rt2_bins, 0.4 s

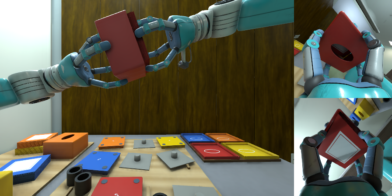R 451 11 372, -2 94 -34, -100 1 8, 98, tips 0 -57 124, 54 0 124, 0 55 124, -55 0 124. L 451 83 345, 1 -94 34, 0 34 94, 111, tips 0 62 125, 64 0 125, 0 -62 125, -64 0 124. Base. Head 0 0. Camera 168 0 246, 100 0 0, 0 -100 0

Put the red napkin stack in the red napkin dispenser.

0 128 127 128 128 128 128 42 128 120 128 138 126 128 128 139 128 118 126 128 128 128 128 128 128 128 61 128 128 128 128 128 128 128 128 128 128 128 128 128 128 128 128 128
